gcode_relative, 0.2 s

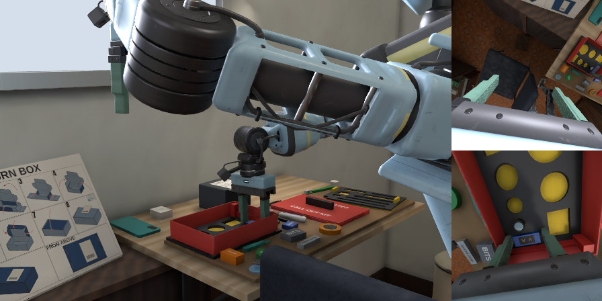R 531 -146 40, -6 2 -100, 97 -25 -6, 59. L 490 296 376, 1 0 -100, 0 -100 0, 110. Base. Camera 3 867 438, 51 -84 -19, -86 -52 -1

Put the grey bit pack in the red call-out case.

T1 G91 G1 X0.0 Y-0.2 Z16.4
